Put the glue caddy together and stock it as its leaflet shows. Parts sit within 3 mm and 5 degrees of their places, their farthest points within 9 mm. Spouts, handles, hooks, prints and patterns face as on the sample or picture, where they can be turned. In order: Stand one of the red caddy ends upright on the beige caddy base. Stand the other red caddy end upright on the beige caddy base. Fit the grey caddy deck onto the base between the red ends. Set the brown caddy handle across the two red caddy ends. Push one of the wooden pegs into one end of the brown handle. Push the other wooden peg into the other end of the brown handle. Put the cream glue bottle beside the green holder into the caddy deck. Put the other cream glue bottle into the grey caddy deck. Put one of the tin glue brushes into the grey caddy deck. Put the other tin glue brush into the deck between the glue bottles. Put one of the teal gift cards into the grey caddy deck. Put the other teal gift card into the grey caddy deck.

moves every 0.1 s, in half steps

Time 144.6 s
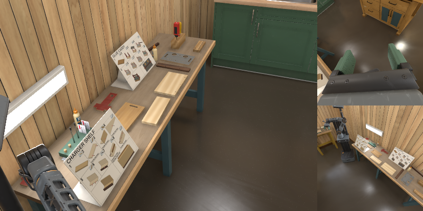C538 R489702369581550532538496408080e396681419

B495500497
hold
hold
B500500500
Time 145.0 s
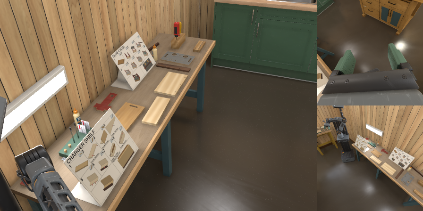C538 R488702368581550531538496408080e395681419

E507501
E525504
E553507
E585510
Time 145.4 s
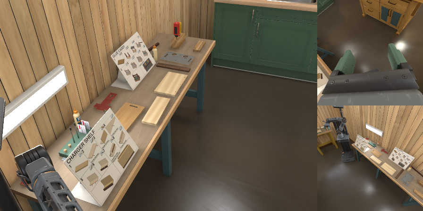C538 R488702368581550531538496408080e395681418

E614513
E639516
E656519
E666520
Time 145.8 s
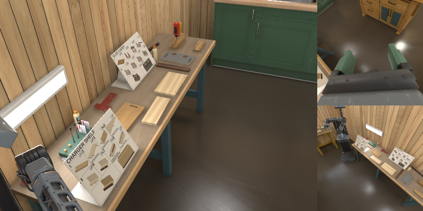C538 R488702368581550531538496408080e395681418

E668520
E662519
E647517
E626515
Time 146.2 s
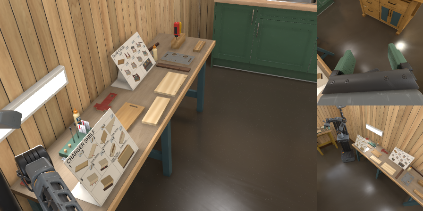C538 R488702368581550531538496408080e395681418

E598512
E565508
hold
hold
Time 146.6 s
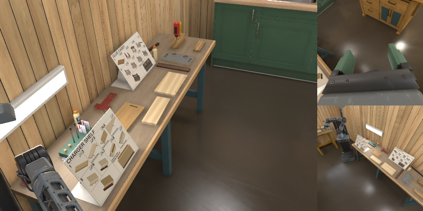C538 R488702368581550531538496408080e395681418

hold
hold
hold
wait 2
R499504504503494499500
